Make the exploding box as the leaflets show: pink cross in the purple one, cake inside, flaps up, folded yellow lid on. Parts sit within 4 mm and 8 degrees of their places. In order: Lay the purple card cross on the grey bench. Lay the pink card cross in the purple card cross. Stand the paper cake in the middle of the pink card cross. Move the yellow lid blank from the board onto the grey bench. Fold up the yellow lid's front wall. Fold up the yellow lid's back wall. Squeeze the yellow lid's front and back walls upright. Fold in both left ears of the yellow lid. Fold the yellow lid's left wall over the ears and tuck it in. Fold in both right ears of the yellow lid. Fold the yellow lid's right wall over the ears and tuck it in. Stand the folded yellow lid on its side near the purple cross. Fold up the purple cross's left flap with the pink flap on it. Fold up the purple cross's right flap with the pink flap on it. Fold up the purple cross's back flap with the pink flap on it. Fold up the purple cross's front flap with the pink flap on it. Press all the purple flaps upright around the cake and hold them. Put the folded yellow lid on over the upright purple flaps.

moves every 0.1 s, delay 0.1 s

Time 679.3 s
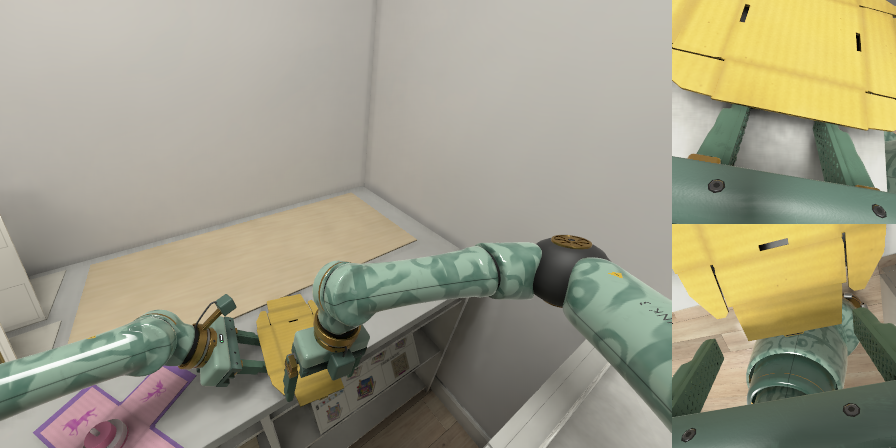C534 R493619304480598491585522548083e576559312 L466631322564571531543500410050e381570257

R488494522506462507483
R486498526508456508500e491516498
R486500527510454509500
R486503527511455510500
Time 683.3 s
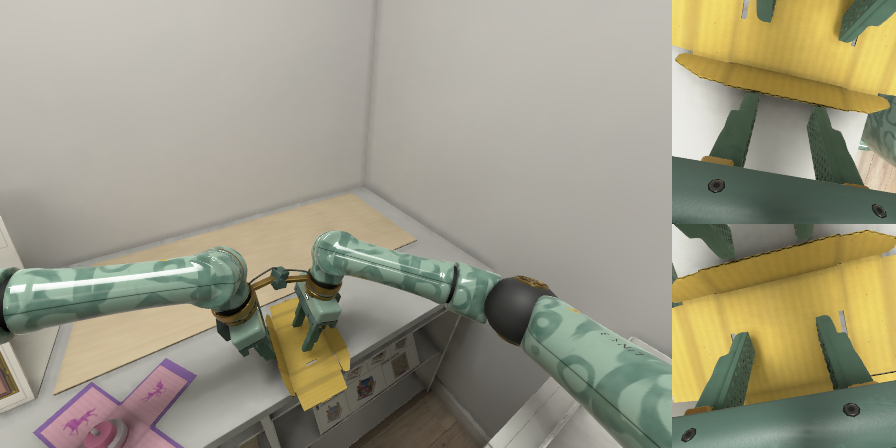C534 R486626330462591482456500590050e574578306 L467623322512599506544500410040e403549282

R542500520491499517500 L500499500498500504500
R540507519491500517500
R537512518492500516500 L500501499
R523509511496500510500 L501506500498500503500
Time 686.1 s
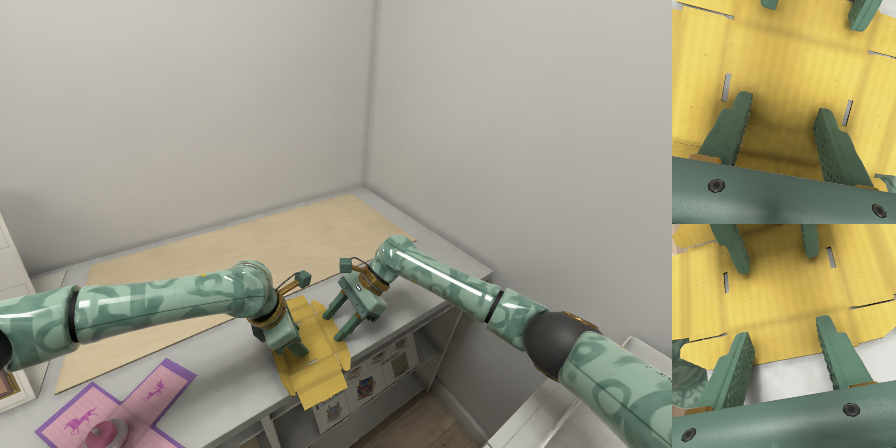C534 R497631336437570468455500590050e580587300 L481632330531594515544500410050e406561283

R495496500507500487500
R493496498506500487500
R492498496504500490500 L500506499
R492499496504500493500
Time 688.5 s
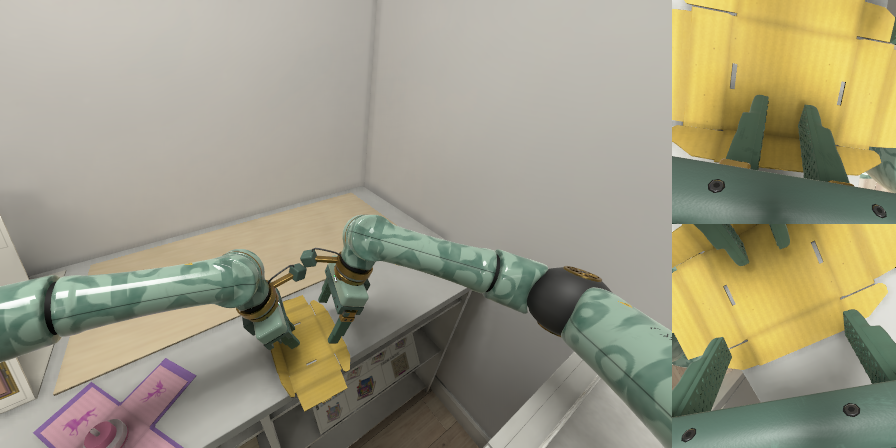C534 R494619332469595499493498600105e579569308 L478624328529595511532501405026e404556282

R481498487510549496500 L494487506499544506500
R479499489511549500500 L495489510498546504500
R479499489513548505500 L500494513498546501500
R478500490516548509500 L504499514497547499500
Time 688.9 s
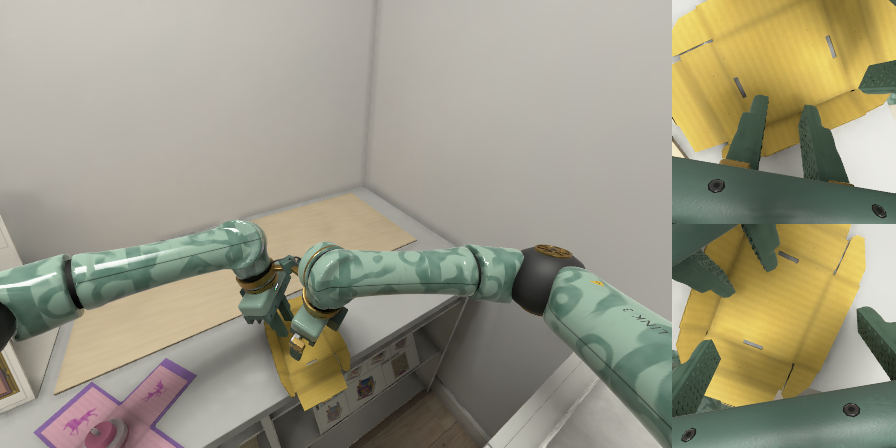C534 R487618327483594529554485582110e569565311 L475619331524597493474500404026e410556285

R485499493512533508500 L508503513496547496500
R494499497505513504500 L511504511496546494500
R500500499501503501500 L510504507497533495500
L505502502499514498500
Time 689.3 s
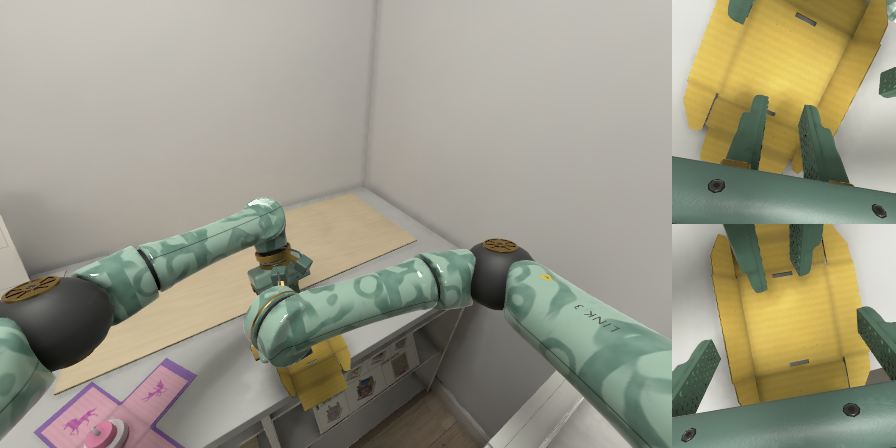C534 R481618324494586550588481544110e555564312 L479620337517594470413500450026e436560291

R499499499
hold
hold
R498505502 L501511500
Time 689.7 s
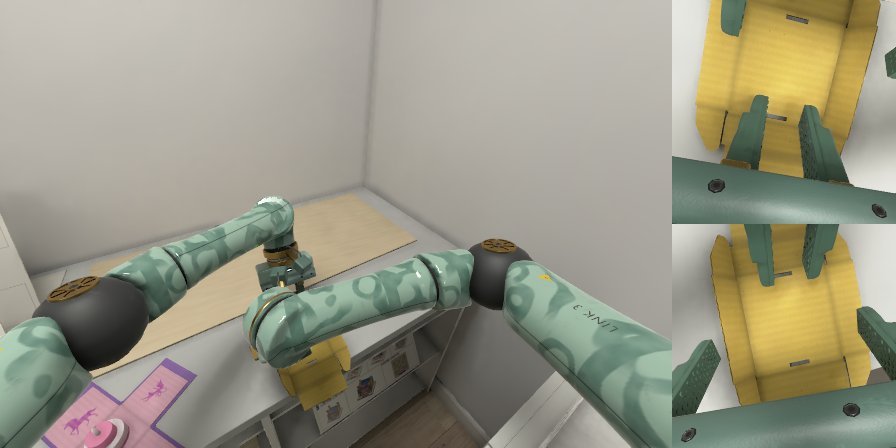C534 R481618324494586550588481544110e555564312 L480620338516594469410500456026e437560291

R492513505499501500500 L501527500501499501500
R491518504 L501531500
R495518501 L500524500
R504512502 L500513500
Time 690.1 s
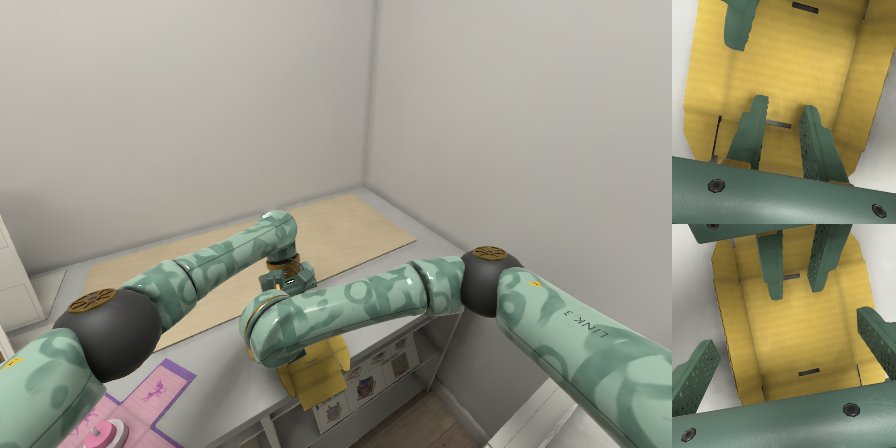C534 R478624326495587549588481543110e552569310 L480631338515594469410500455026e442566289

R511505504 L501505500
R515501507500500500500 L501505500500500501500
R516500509
R513502507500500502500
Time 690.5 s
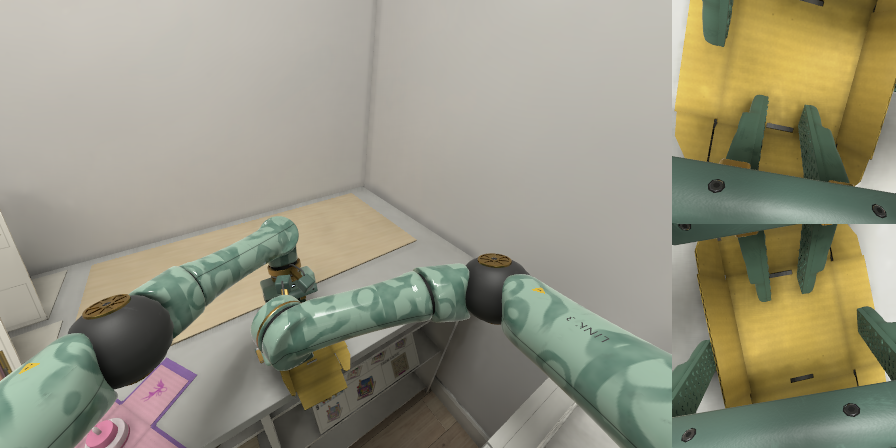C534 R483626328494587549588481543110e558569311 L480632338515594470410500455026e444566290

R506504503500500506500
R503506501499500509500
R502507500499500509500
R500508498501499509500
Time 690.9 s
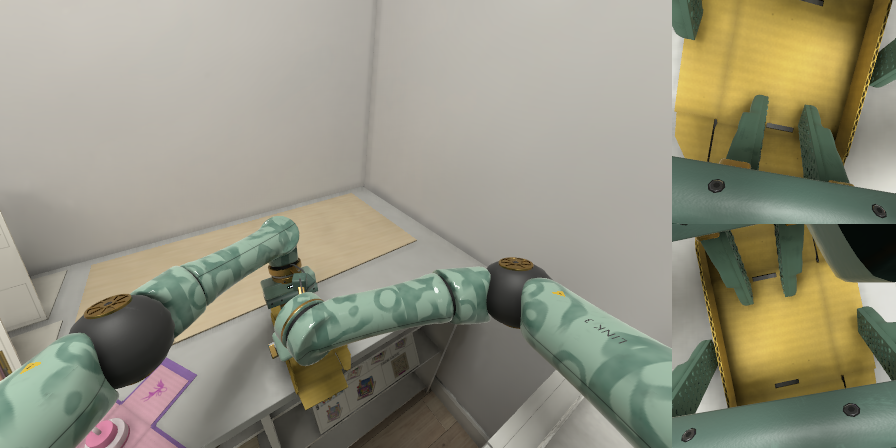C534 R485627329486586548589490544110e564572310 L480632339515594470411500455026e444566290

R498510495503499509500
R498511493505500507500
R498511494506500505500
R498509496504500503500
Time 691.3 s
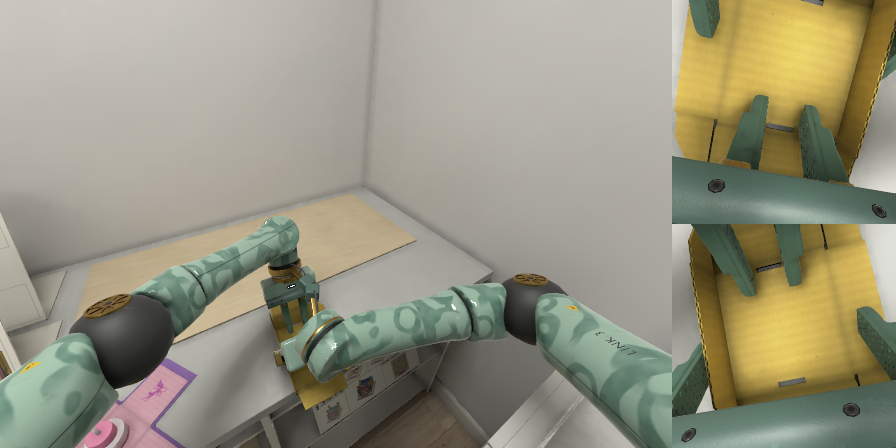C534 R484631327475582552590500544110e570577307 L480632338515594470411500455026e443566290

R499507497501500501485
hold
hold
hold
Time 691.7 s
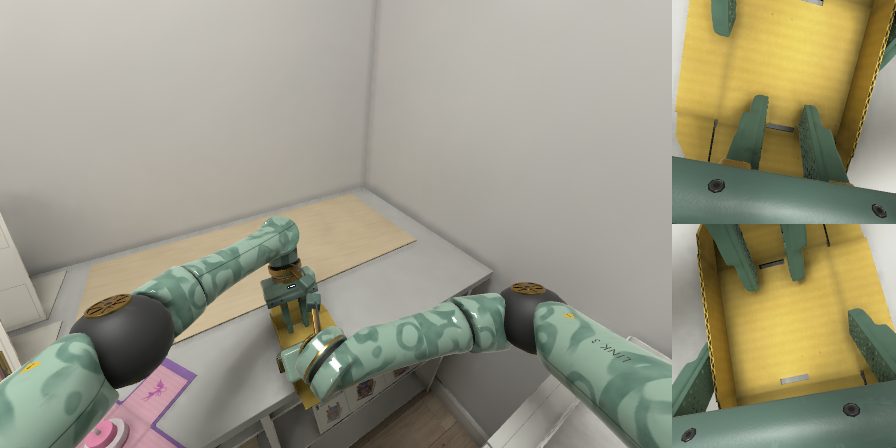C534 R484632327474578557590498544097e569579306 L480632339515594470411500455026e443566290

hold
L500498500
L499487501
L499483501
L500490500
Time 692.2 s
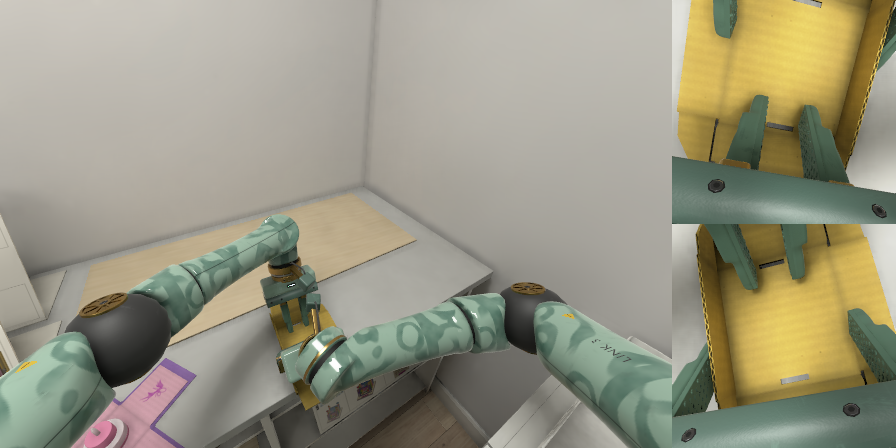C534 R484632326474578557590498544097e570579306 L480628339514594470411499455026e441564290

hold
hold
R496499497
R493490495 L499498501e498495501
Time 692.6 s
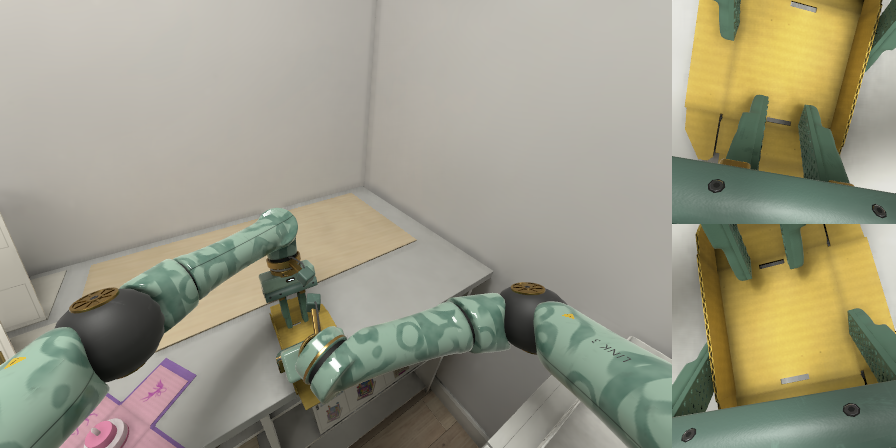C534 R484632326474578557590498544096e569579306 L480627338514594470411499455026e441564290

R489474495 L499485500
R490465495499498500460 L500473499501498501514
R499472502496488497460 L500478493501487505500
R512484512493478494467 L498489487502473509500
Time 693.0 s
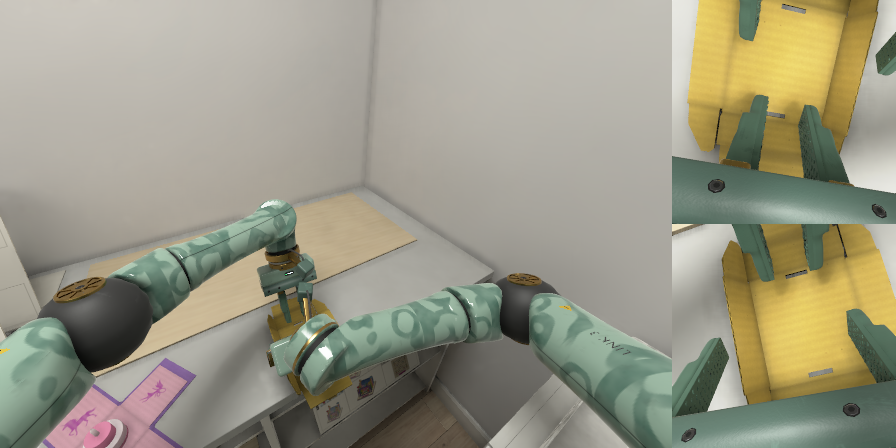C534 R480622324473579555589499545083e567576308 L480621338514595471411499454026e438560291

R522491518492469494500 L497495482503462512500
R527493520492463495500 L495496479503456512500
R529495520493461498500 L492498479504455510500e468479494
R529498519494462501500 L489501482504456509500
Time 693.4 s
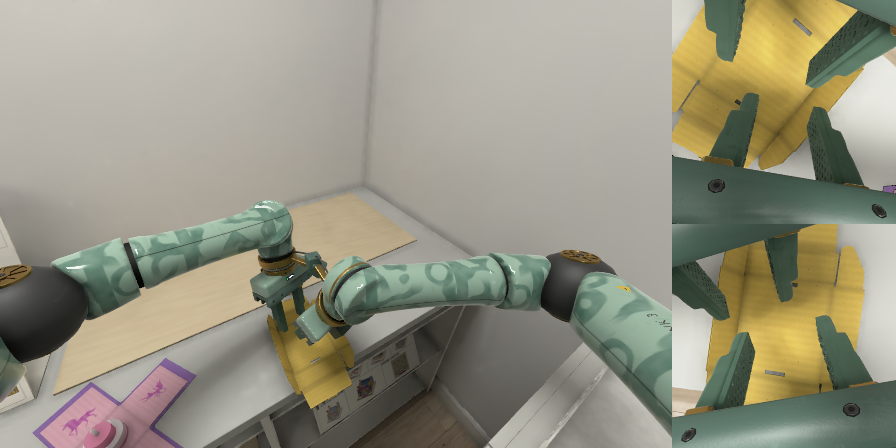C534 R489617331461587531561499579050e582565308 L478617331511598482448491415040e422554289

R528502519496463505500e524507488 L487504485504456507500
R527507517498464507500e513520488 L485507489504456505500
R526514515499463510500 L485508492504461504500
R524521513500462514500 L488508495504468503500
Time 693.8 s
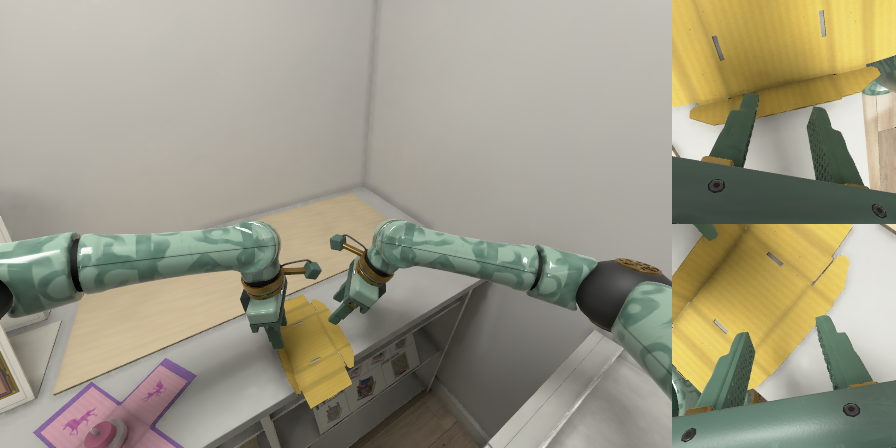C534 R502619340447584495501507600050e593570303 L472620324507600498521496402040e409545286

R517523508501467516500 L493505498503480501500
R507522503502475514500 L497502499501492500500
R501515500502485509500 L499500499
hold
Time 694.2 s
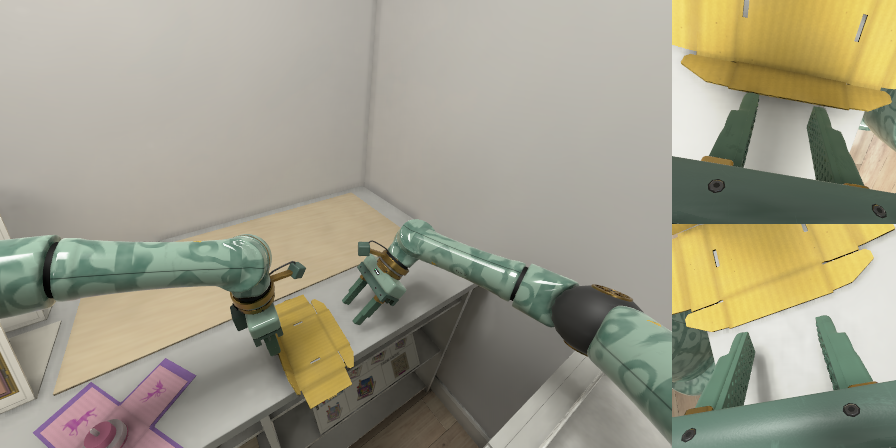C534 R508628343438572469457501590050e585578302 L469622323506600503545500411040e408544285

R500501499
R500500499500500500500
hold
hold
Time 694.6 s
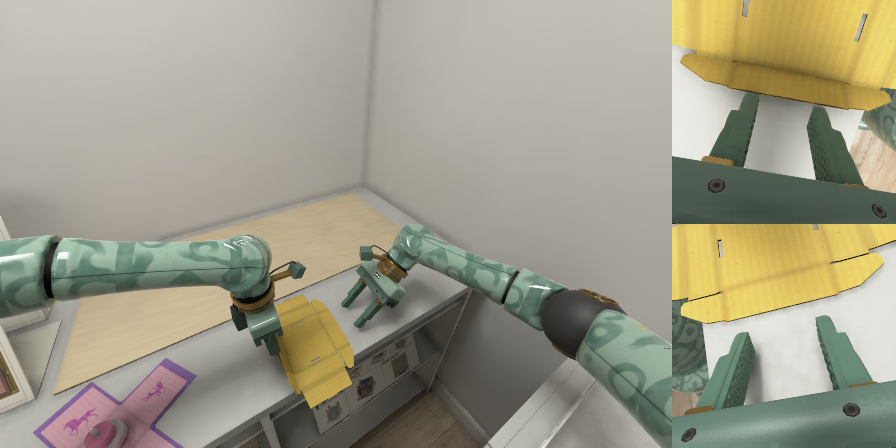C534 R508629343437571468454500589050e585579302 L469622323506600503545500411040e408544285

R501499500500499500500 L502504499499499502500
R503497501500497500500 L505510499497497506500
R503497502 L504512499497497506500
L499509498
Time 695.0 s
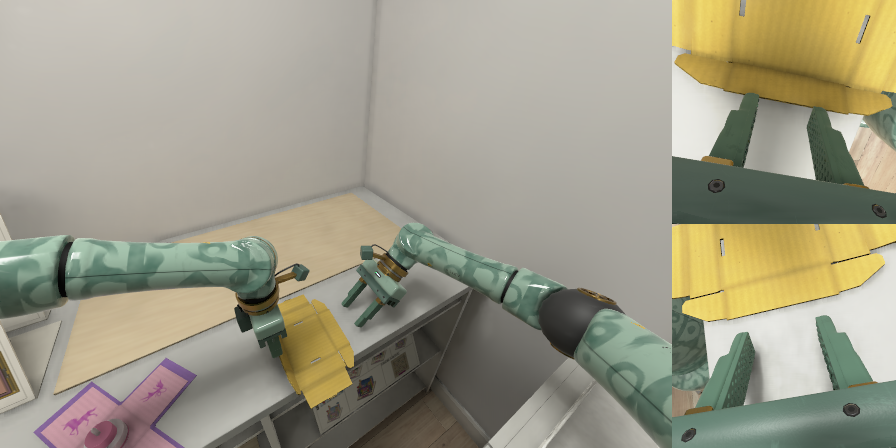C534 R509628343438571466453500588050e584578303 L470624323501600500547500412040e412545287

L495507496
L494507496
L497505498
L499502499
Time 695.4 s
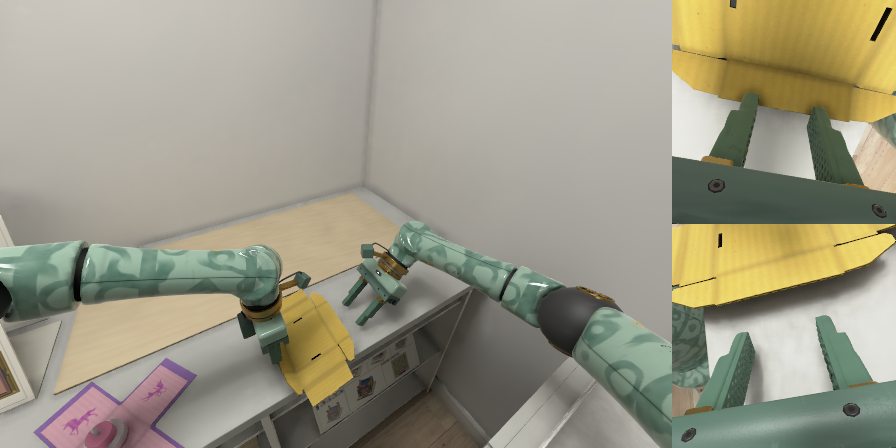C534 R509628344438571466452500588050e584578303 L469628322499600499548500412040e412546287

hold
hold
R499500498
R491502494
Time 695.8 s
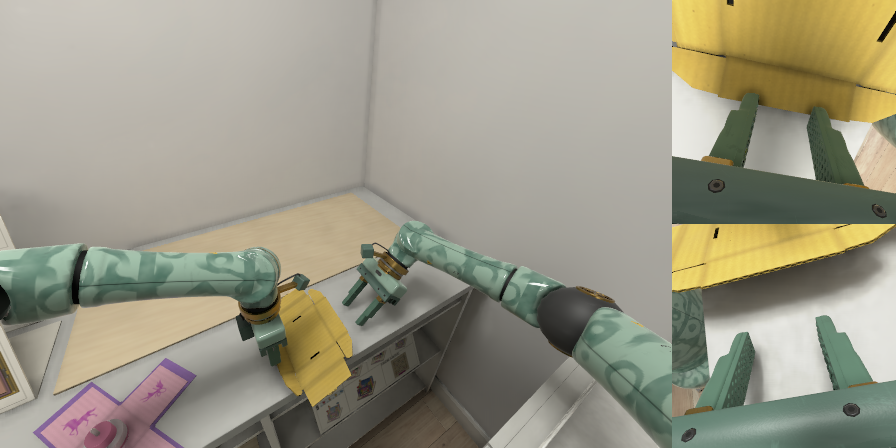C534 R509628344438571466452500588050e584578303 L468628322499600499548500412040e412547287

R481504489
R477504487500499500500
R479504488 L501498500500500499500
R487502492 L503488501502500496500
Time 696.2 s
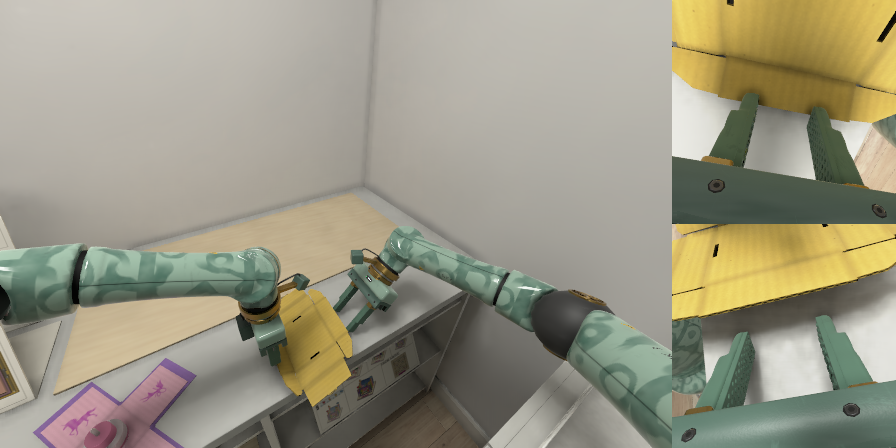C534 R502630340438571466452500588050e582580303 L468628322499600499548500412040e412547287

L507480503504500493510
L518483509506500489500
L530490516508500486500
L535498519508500484500
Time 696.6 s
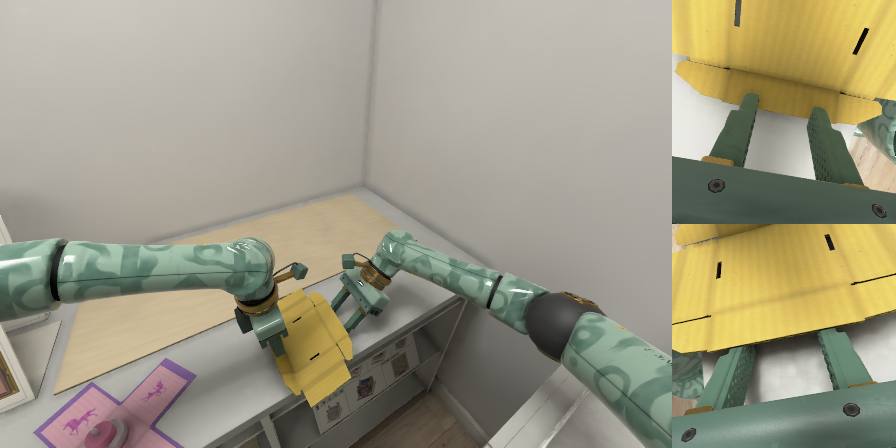C534 R499630338438571466451500587050e581581303 L474622325513599507548500412040e409547285

L534506517508500485500
L520517510506500491500
L507525503
L501525500e504514500
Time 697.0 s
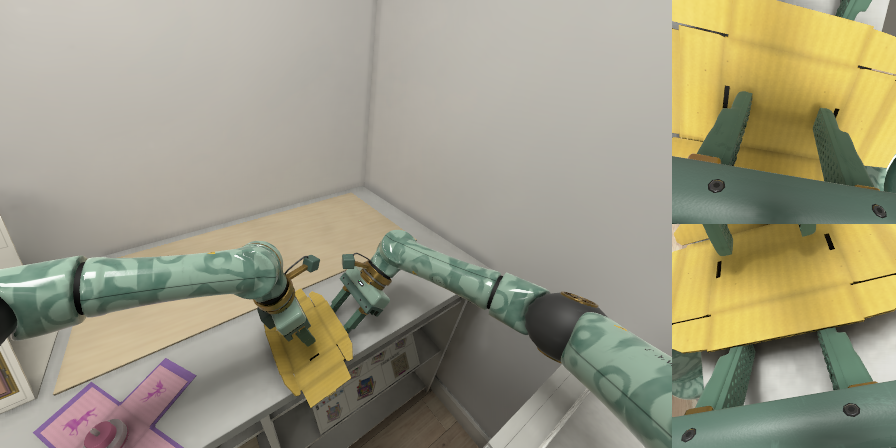C534 R499630338438571466451500587050e581581303 L485627331529595515547500412050e411556285

L500519499
L499513499
L498509498499500500500
R499498500500500500500 L499506499
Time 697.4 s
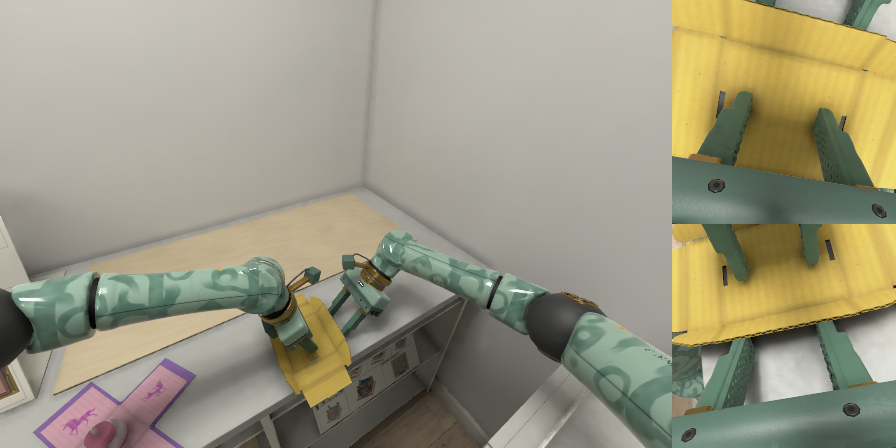C534 R499631338438571466451500587050e580581303 L486632332530594516547500412050e411558285

hold
R497499499501500499500
R492498499504500494500
R486497498506500488500
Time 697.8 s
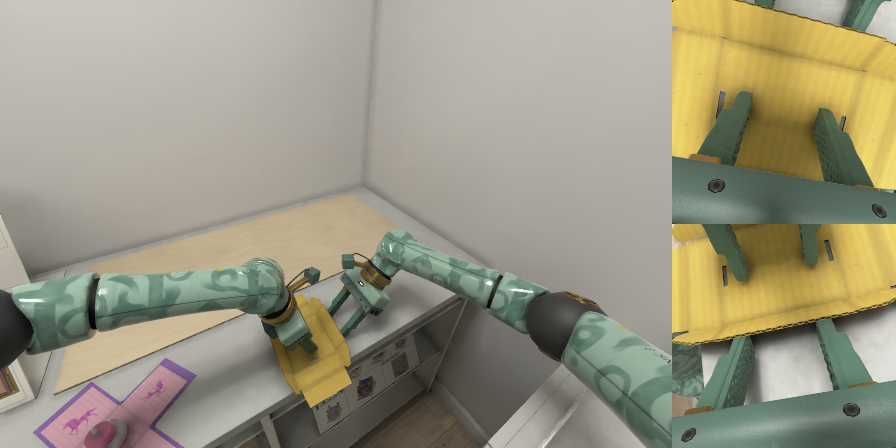C534 R499631338440573467452500588050e580580304 L486632332530594516547500412050e411558285

R485496496506500488500
R487496495505500491500
R490498495504500494500
R491500495504499495500
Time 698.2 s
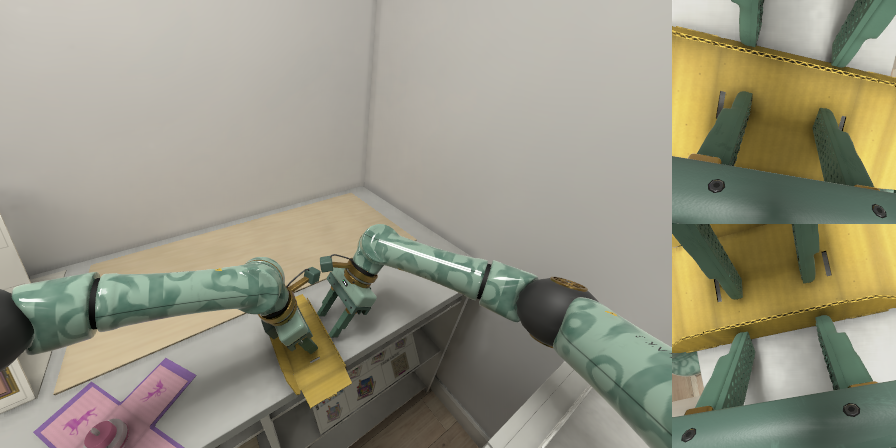C534 R494629337452584474452500588050e577576306 L486632332530594516547500412050e411558286

R492501495503499495500
R493501496502500496500
hold
R496501498500500499500
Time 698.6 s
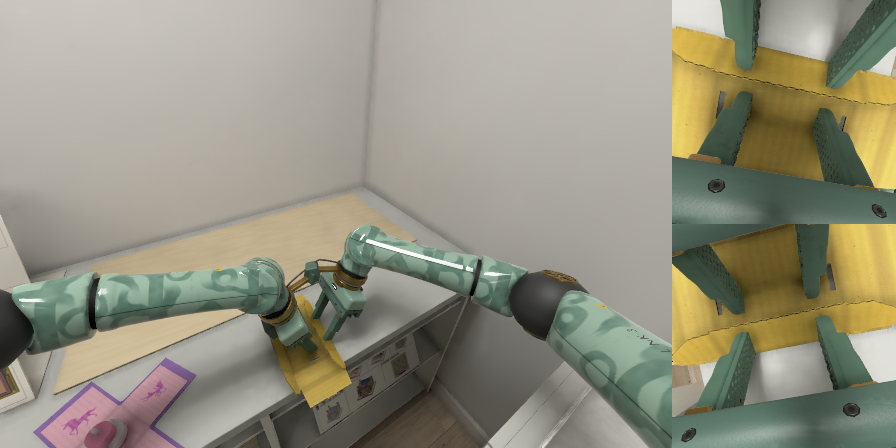C534 R491629336459588478452499588050e574574308 L486632332530594516547500412050e411558286

R497501498
R498500499
R504495502501500498500
R509488505502500496500e505486504
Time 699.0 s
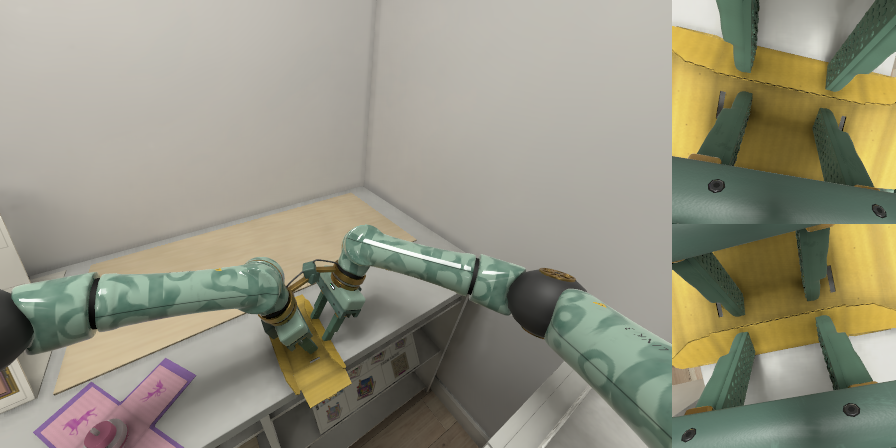C534 R491629336460589478452500588050e574573308 L486632332530594516547500412050e411558285

R511481506501500497500
R510478505 L498504498
R506485503 L495495497
L493486495
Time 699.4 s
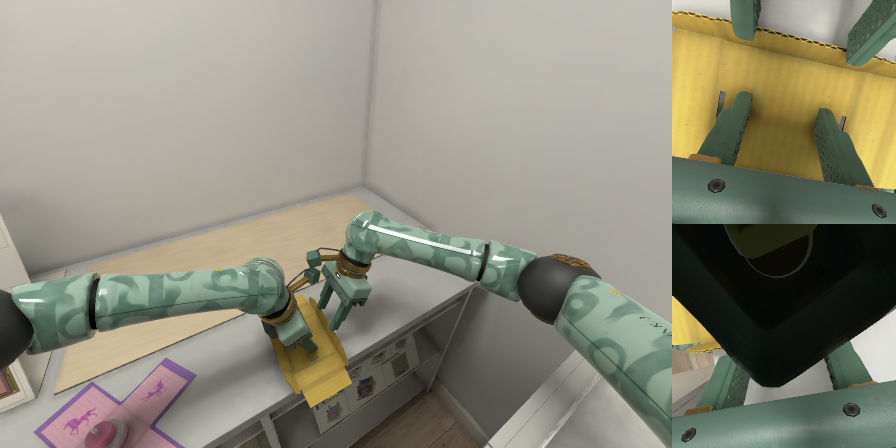C534 R496621338463591480452500588050e577567309 L485631331530594516547500412050e410557285

L495487497
hold
L501499499
hold
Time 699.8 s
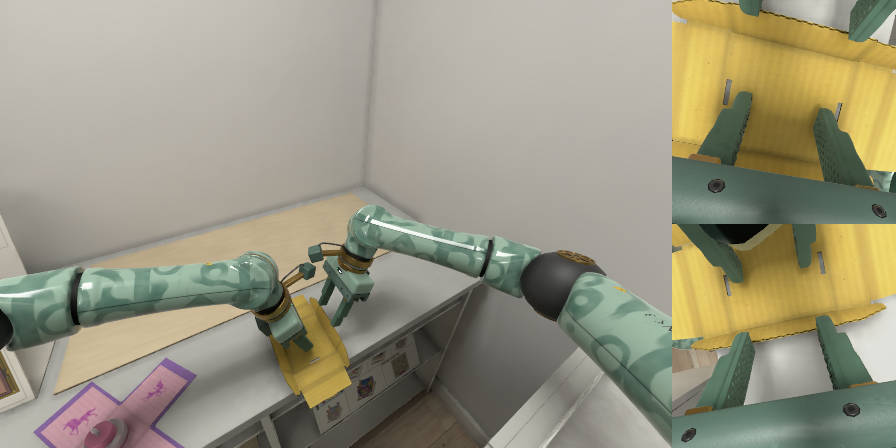C534 R496620338463591479452500588050e577567309 L484628330530594515547499412050e409555285

R500499498501503499540 L499498499500501500476
R498495491503520493540 L495494499500505501500
R495492484505538488540 L492488498500511503500
R490492482507546490520 L490486498500523505500
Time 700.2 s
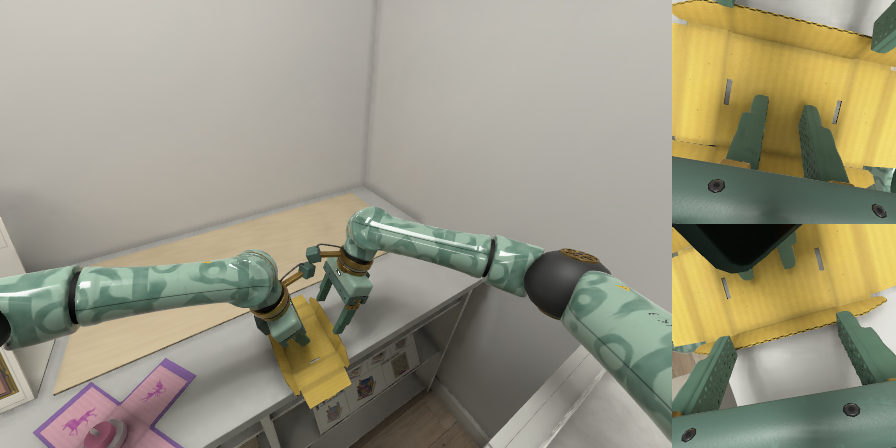C534 R496620336465593486464501593090e579565309 L483627330529594514544500410026e408555284

R486495484508547493500 L489486500500536506500
R482497487509547497500 L490488503499543505500
R480499488511547500500 L491489506498545504500
R480499488513548504500 L495492510498546502500
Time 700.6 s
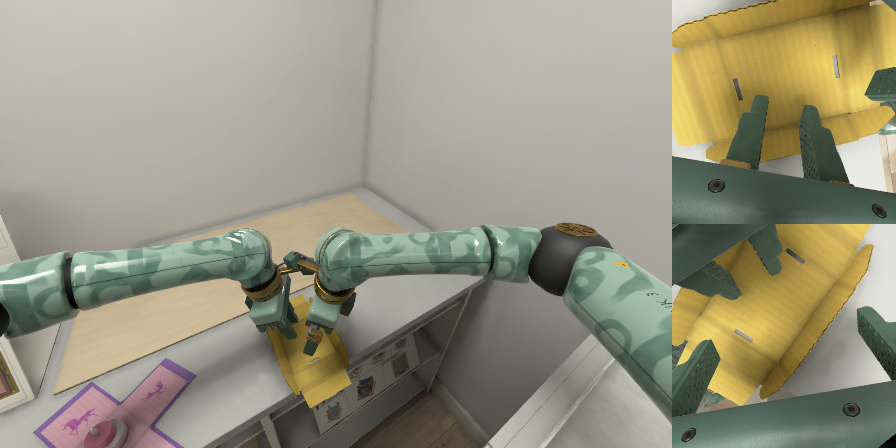C534 R489618329480595523541487590110e570556313 L478620331525597498488501401026e411553286

R479500489515547509500 L500496514497546499500
R484500492512535509500 L505501514496545497500
R493499496506517505500 L509504513496544495500
R499499499 L510505509497536494500
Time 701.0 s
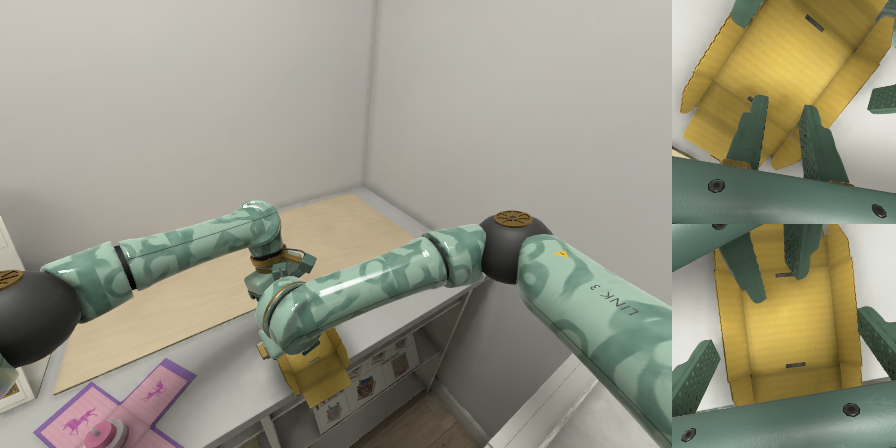C534 R482618325491587548584480551110e556554314 L478619336519596479433497426026e425557290

L507503504499519497500
hold
hold
hold
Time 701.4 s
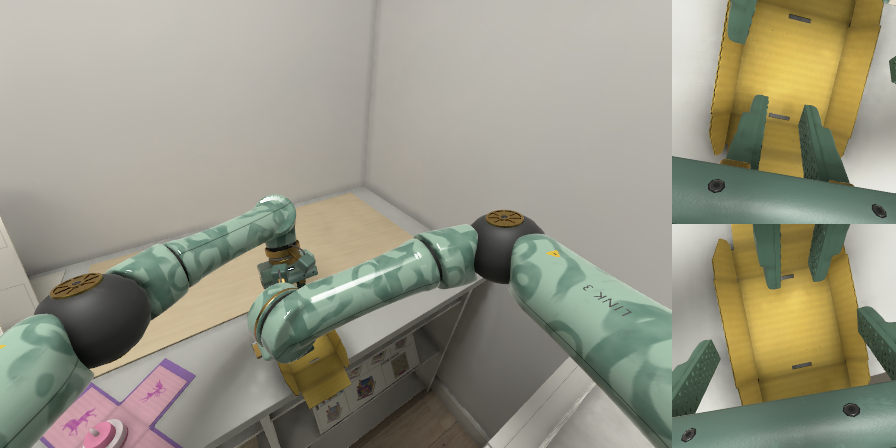C534 R481618325492587549586481547110e554554314 L481620338516594470412500453026e438559291

R499507500 L500518498500500500500
R497515501 L501534496
R497518501 L501532496
R500516500 L500520499
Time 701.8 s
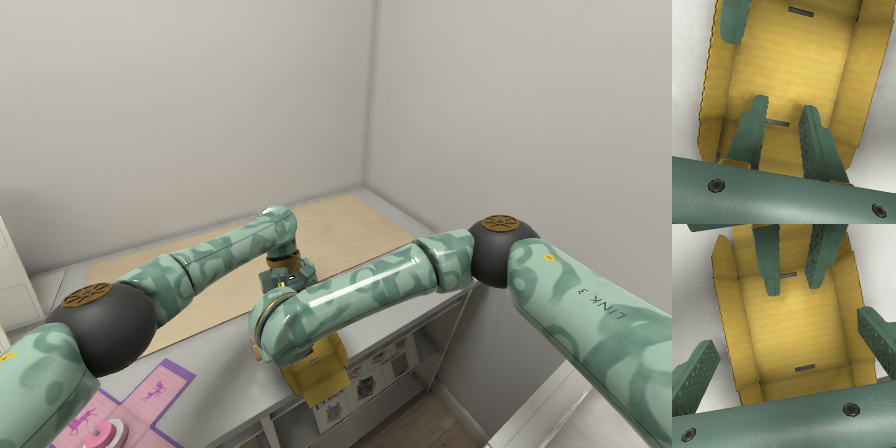C534 R480622325492587549586481547110e553558313 L481629338516594470412500453026e441565290

R508509503 L500509499
R515503507 L500506499500499500500
R518501510
R518501511500500500500
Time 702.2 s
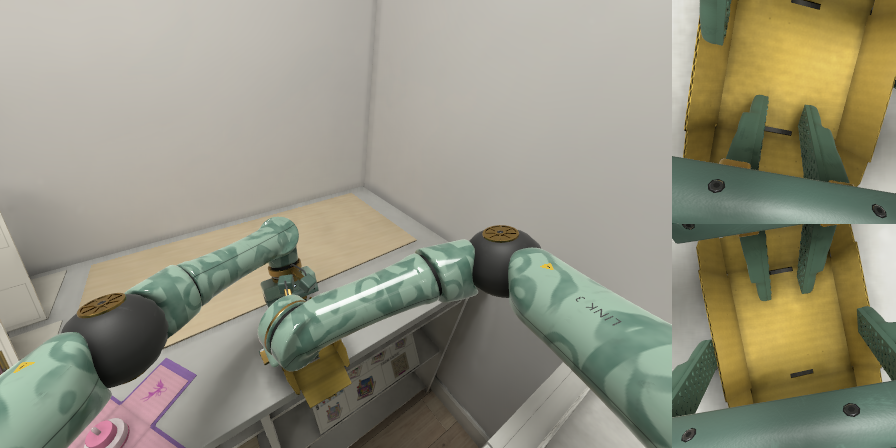C534 R484625328492587549586481548110e559559313 L481632338516594470412500452026e442566290

R512503506499500503500
R505505502499500507500
R502506501499500509500
R501506499499499509500
